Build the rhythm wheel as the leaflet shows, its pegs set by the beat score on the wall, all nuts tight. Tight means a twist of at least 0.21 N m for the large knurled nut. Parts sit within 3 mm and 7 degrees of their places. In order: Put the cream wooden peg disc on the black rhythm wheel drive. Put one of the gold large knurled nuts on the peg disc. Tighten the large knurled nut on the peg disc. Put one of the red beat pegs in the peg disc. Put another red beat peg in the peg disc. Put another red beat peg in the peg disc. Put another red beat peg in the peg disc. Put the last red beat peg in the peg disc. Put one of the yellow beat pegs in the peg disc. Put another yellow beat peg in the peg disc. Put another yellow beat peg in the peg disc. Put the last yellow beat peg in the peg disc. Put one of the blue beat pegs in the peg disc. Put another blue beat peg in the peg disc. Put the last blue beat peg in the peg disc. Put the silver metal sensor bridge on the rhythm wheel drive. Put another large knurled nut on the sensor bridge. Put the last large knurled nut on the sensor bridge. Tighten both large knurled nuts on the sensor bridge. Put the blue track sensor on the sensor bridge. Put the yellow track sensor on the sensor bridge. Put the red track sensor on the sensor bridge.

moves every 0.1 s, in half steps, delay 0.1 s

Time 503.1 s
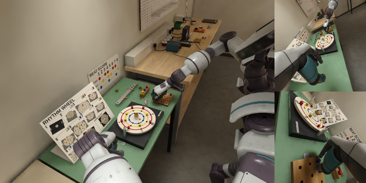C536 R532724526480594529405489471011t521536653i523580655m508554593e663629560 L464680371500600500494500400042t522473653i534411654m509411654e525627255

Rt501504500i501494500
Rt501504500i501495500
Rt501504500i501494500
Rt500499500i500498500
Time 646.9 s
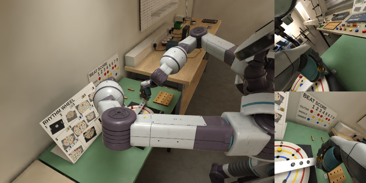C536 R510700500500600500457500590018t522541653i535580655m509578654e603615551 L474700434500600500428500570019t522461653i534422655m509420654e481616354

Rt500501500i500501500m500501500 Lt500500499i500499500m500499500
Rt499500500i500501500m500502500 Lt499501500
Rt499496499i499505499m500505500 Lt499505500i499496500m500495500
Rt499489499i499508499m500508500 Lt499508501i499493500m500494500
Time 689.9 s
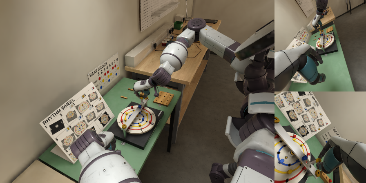C536 R501687486501594535406489531004t521540653i524573655m509555579e594600545 L462681371500600500493500400040t522472653i534412655m509411654e523617256

R500512489
R502508499
hold
hold
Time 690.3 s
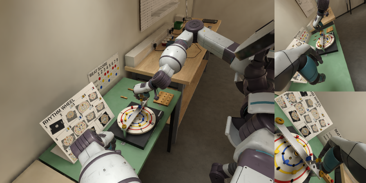C536 R501689484501594535406489531004t521540653i524573655m509555579e591602544 L462681372500600500493500400040t522472653i534412655m509411654e523617256

hold
hold
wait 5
R497500503
R494502507e499496498
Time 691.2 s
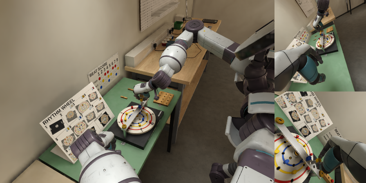C536 R501689484501594535406489531004t521540653i524573655m509555579e591602544 L462681372500600500493500400040t522472653i534412655m509411654e523617256

hold
R496502502
R498504501
R500510500
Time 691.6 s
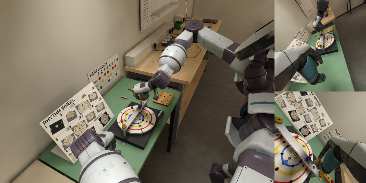C536 R500690485501594535406490531004t521540653i524573655m509555579e591601544 L462681372500600500493500400040t522472653i534412655m509411654e523618256

R500510500
R500508500
R500506500
R500508500
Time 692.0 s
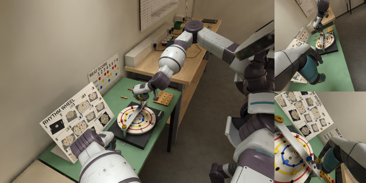C536 R500692485501594535406490531004t521539653i524573655m509555579e591603544 L462681372500600500493500400040t522472653i534412655m509411654e523618256

hold
hold
Rt503513497m500501499
hold
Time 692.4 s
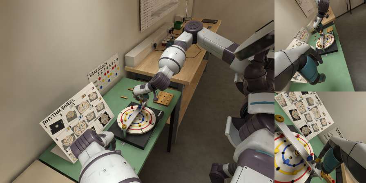C536 R500693485501594535406490531004t521539653i524573655m509555579e590603544 L462681372500600500493500400040t522472653i534412655m509411654e523618256

hold
R500508500
R500518500
R500524500
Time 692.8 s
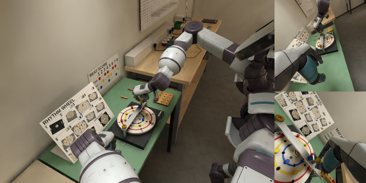C536 R500693484501594535406490531005t522539653i524573655m509556578e590604544 L463681372500600500493500400040t522472653i534412655m509411654e523618256

R500522500e495508498
R502522499e495506498
R500520500501498502500
R500520500
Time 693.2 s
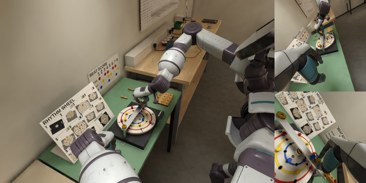C536 R500698484501594535406490531005t522539653i524573655m509556578e589605543 L462681372500600500493500400040t522472653i534412655m509411654e523617256

R499508498
R499504498
R500504500
hold
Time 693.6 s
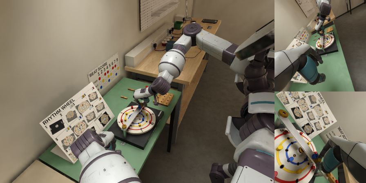C536 R500700484500594535405489531005t522539653i524573655m509556578e589607543 L463681372500600500493500400040t522472653i534412655m509411654e523617256

hold
Rt502507498i501494498
Rt501500500i500499500
Rt500499500i500501500
hold
Rt500499500i500501500
Rt500499500i500501500
Rt500495500i499505500m500500501
Rt501492500i499509500m500500502
Rm500499509
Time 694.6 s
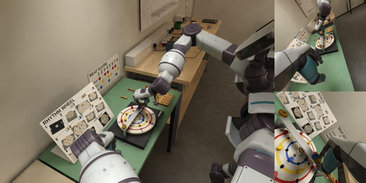C536 R500700484500594535405489531011t521535653i524577655m509556579e589608543 L462681372500600500493500400040t522472653i534412655m509411654e523617256

Rt500495500i499504500m500499506
Rt500501500m500498509
Rt500503500m500500507
Rm500500507
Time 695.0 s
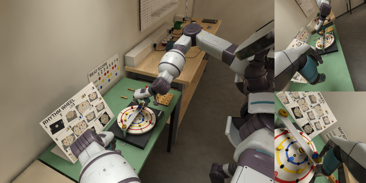C536 R500700484500594535405489531018t522530653i523583655m509554588e589608543 L462681372500600500493500400040t522472653i534412655m509411654e523617256

Rm500500503
R500496500t499501500m500500502
R500492500
R500486500
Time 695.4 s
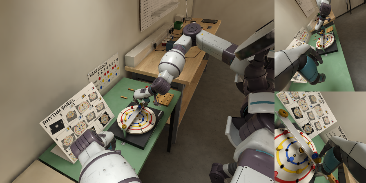C536 R500700484500594535405489531016t522532653i523583655m509554593e589608543 L462681372500600500493500400040t522472653i534412655m509411654e523617256

R500478500
R500472511
R503470533e532474514
R510476559
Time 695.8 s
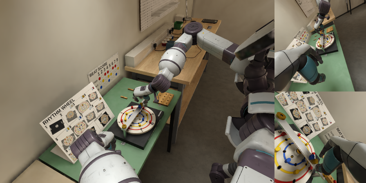C536 R500695486500594535405489530016t521532653i523583655m509554593e590606544 L462681371500600500493500400040t522472653i534412655m509411654e523617256

R515484581
R520496596e582504539
R518500608e588500536
R520506611e591506535
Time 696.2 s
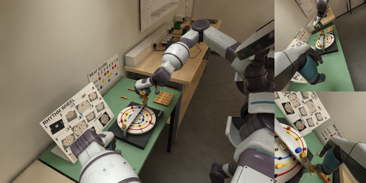C536 R503693503500594535405489531016t521532653i523583655m509554593e604603550 L463681372500600500493500400040t522472653i534412655m509411654e523617256

R519504614e589506529
R522516612e585514526
R520518613e579514521
R520522611
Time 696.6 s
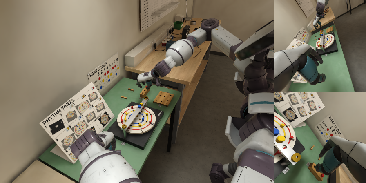C536 R508694526500594535405489530016t521532653i523583655m509554593e622605557 L463681372500600500493500400040t522472653i534412655m509411654e523617256

R521528611
R520538607e555522511
R518542603500500500500e547518508 Le500504500
R515550591e535526507
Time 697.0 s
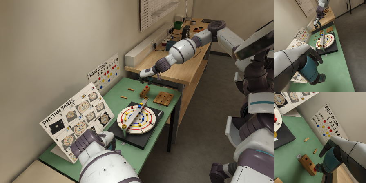C536 R512701548501594535405489531016t521532653i523583655m509554593e635609560 L463681372500600500493500400040t522472653i534412655m509411654e523617256

R511554576e521526504
R511568550e508528503
R504560524e496524502
R502548506e489520500
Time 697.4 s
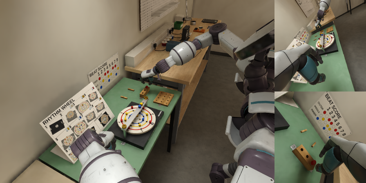C536 R514713562501594535405490531016t521532653i523583655m509554593e640614560 L463680372500600500493500400040t522472653i534412655m509411654e523617256

R500530500
R499514498
hold
hold
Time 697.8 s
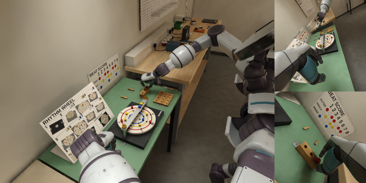C536 R514718562501594535405489531016t521532653i523583655m509554593e638617561 L462681372500600500493500400040t522472653i534412655m509411654e523618256

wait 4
Rt500502500i500498500
Rt500505500i501494500
hold
Rt500505500i501494500
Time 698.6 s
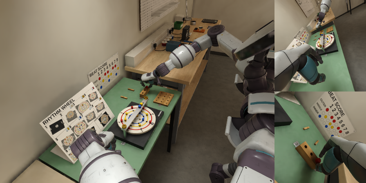C536 R514718562501594535405489531013t521534653i523581655m509554593e638617561 L462681372500600500493500400040t522472653i534412655m509411654e523618256

Rt500504500i500495500
Rt500504500i500495500
Rt500501500i500498500
Rt500505498i501494498m500500498
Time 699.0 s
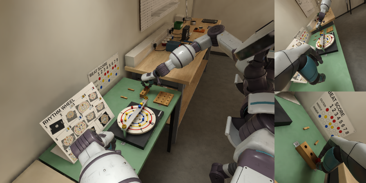C536 R514718562501594535405489531006t521539654i524575655m509554593e638617561 L462681372500600500493500400040t522472653i534412655m509411654e523618256

Rt501511497i502489496m500499496
Rt501514496i502486495
Ri502488496m500500496
R500494500t502515496i502487496m500500496
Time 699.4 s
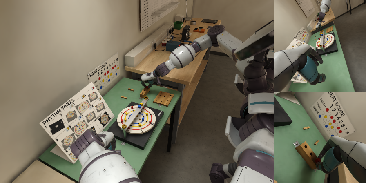C536 R514718562501594535405489531004t521539653i524573655m509553590e638617561 L462681372500600500493500400040t522472653i534412655m509411654e523618256

R500486500m500500496
R500476500m500500496
R501466502
R500450500t502514496m500500496e515476500
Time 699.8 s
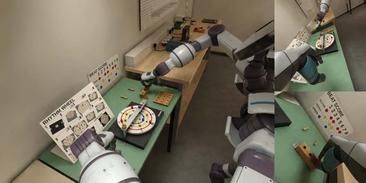C536 R514716562501594535405489531003t521540653i524574655m509554585e639616561 L462681372500600500493500400040t522472653i534412655m509411654e523618256

R500434496e517466499
R497420482m500500496e517464499
R496420465e506468498
R492420440m500501498e495470498
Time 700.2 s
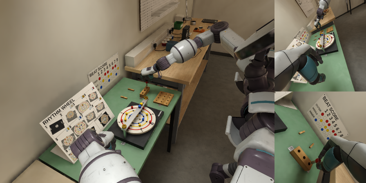C536 R514703561500594535405489530003t521540653i524574655m509554581e642610560 L462681372500600500493500400040t522472653i534412655m509411654e523617256

R488424420e480466493
R487440403m500502499e464466492
R484452396e452466490
R483466390e441474489 Le500498500
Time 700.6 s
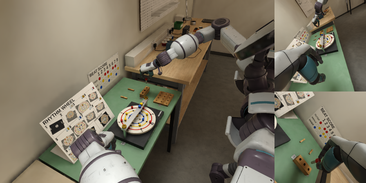C536 R512688546500594535405488530004t521540653i524574655m509555579e639604559 L462681372500600500493500400040t522472653i534412655m509411654e523618256

R483470390e433476485
R484482387e425476482
R484492387e416482477
R481496386e413484474
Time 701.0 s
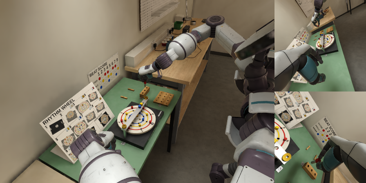C536 R509682524500594535405489531005t521540653i524574655m509556579e626599557 L462680372500600500493500400040t522472653i534412655m509411654e523617256

R482502388e409490470
R484510398e412494468
R487518410e419496468
R490526432
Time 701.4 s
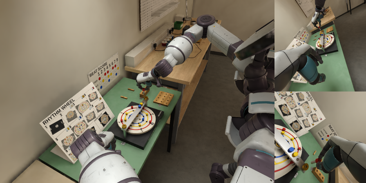C536 R505683501501594535405489531005t521540653i524574655m509556579e608597551 L462681372500600500493500400040t522472653i534412655m509411654e523617256

R493526453
R498526475
R501520491
R500510500
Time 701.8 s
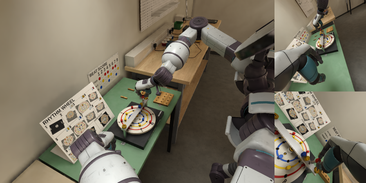C536 R504688490501594535405489531005t521540653i524574655m509556579e598599547 L462681371500600500493500400040t522472653i534412655m509411654e523617256

hold
hold
hold
hold
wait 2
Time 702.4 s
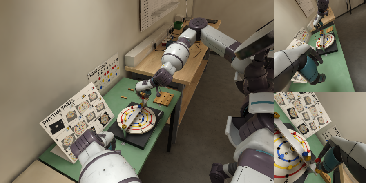C536 R504689490501594535405489531005t521540653i524574655m509556579e597600547 L462681372500600500493500400040t522472653i534412655m509411654e523617256

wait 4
R501502497
R501504497
R499506498
R500506500
R500506500
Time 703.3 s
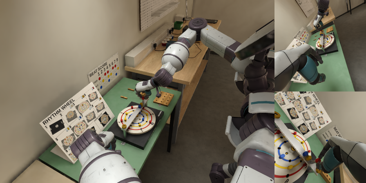C536 R504690490501594535405489531005t521540653i524574655m509556579e597600547 L462681372500600500493500400040t522472653i534412655m509411654e523617256

R500506500
R500506500
R500504500
R500502500
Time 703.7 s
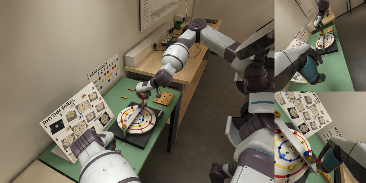C536 R504691490501594535405489531005t521540653i524574655m509556579e597601547 L462681372500600500493500400040t522472653i534412655m509411654e523617256

hold
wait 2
R500508500
R500518500e496508500
R500524500e492508497
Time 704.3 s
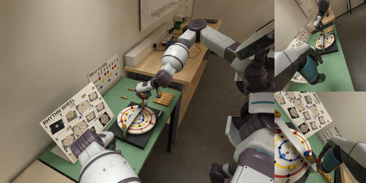C536 R504692490501594535405489531005t521540653i524574655m509556579e597602547 L462681372500600500493500400040t522472653i534412655m509411654e523617256

R498522501e492510497
R498518501e495506498
R502526499
R499514498
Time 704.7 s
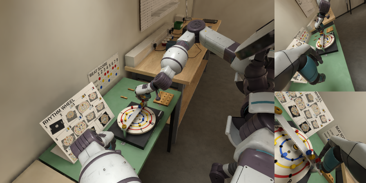C536 R504697490501594535405490531005t521540653i524574655m509556579e595603546 L463681372500600500493500400040t522472653i534412655m509411654e523617256

R500510500
R500504500
R500502500
hold
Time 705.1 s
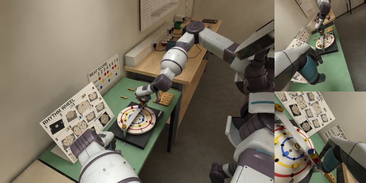C536 R504699490501594535405490531005t521540653i524574655m509556579e595605546 L462681372500600500493500400040t522472653i534412655m509411654e523617256

hold
Rt502507498i501493498
Rt501500500i500499500
Rt500499500i500501500
hold
Rt500499500i500501500
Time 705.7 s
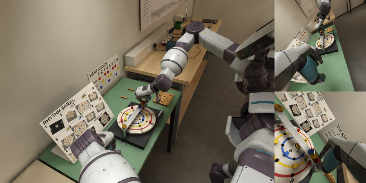C536 R504699490501594535405489531007t521538653i524575655m509556579e594605546 L462681372500600500493500400040t522472653i534412655m509411654e523617256

Ri500501500
Rt500495500i499505500m500500501
Rt500493500i499508500m500500502
Rt500495500m500498509
Rt500498500m500499506
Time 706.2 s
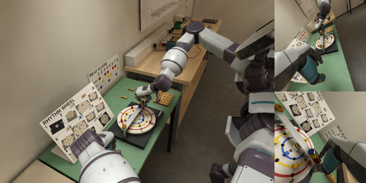C536 R504699490501594535405490531015t521533653i523582655m509556580e594605546 L462681372500600500493500400040t522472653i534412655m509411654e523617256

Ri500501500m500497507
Rt500501500m500498505
hold
Rm499500503
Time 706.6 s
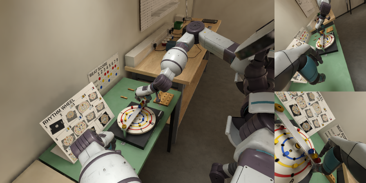C536 R504699490501594535405490531015t521532653i523584655m509552589e594605546 L462681372500600500493500400040t522472653i534412655m509411654e523617256

R500498500m499501502
R500494500
R500486500m500501502
R500478500m500501502
R503468507
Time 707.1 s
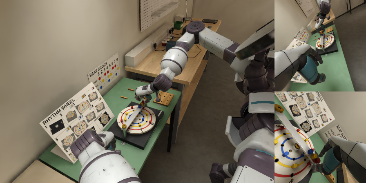C536 R504698490501594535405490531015t521533653i523584655m508553592e595604546 L462681372500600500493500400040t522472653i534412655m509411654e523617256

R508458518m500501501e528474510
R516452537e547472519
R522450556e570474526
R529448572e587476530
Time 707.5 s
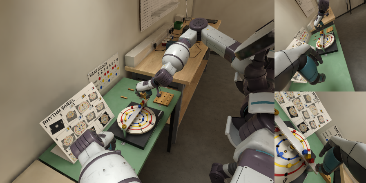C536 R505690493501594535405489530016t521533653i523584655m508554593e601600548 L462681371500600500493500400040t522472653i534412655m509411654e523617256

R536450583e601480533
R537450586e607486530
R536452589e607490526
R533454588e600498520
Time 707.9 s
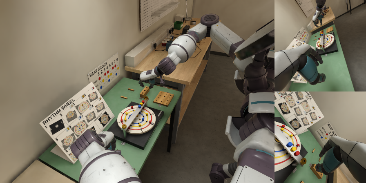C536 R512680509501594535405489530016t521533653i523584655m508554593e620596555 L462681372500600500493500400040t522472653i534412655m509411654e523617256

R532460580e591500515
R527468569
R521476554
R514482538
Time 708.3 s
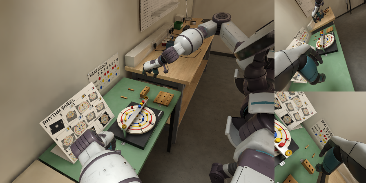C536 R519671526500594535405489530016t521533653i523584655m508554593e639596558 L463681372500600500493500400040t522472653i534412655m509411654e523617256

R509490522
R506494513
hold
hold
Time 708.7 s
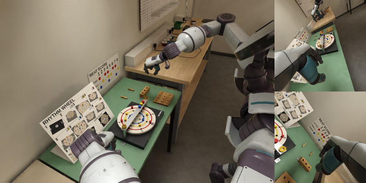C536 R521669531501594535405489530016t521533653i523584655m508554593e645597559 L462681372500600500493500400040t522472653i534412655m509411654e523617256

hold
hold
hold
hold
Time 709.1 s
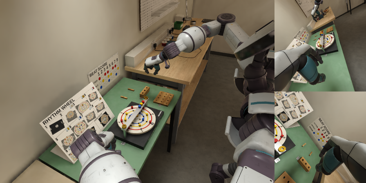C536 R521668532501594535405489531016t521533653i523584655m508554593e645597559 L462681372500600500493500400040t522472653i534412655m509411654e523617256

hold
hold
hold
hold
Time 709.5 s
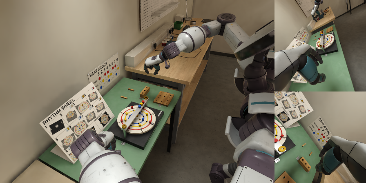C536 R521668532501594535405489531016t521533653i523584655m508554593e645597559 L462681372500600500493500400040t522472653i534412655m509411654e523617256

done
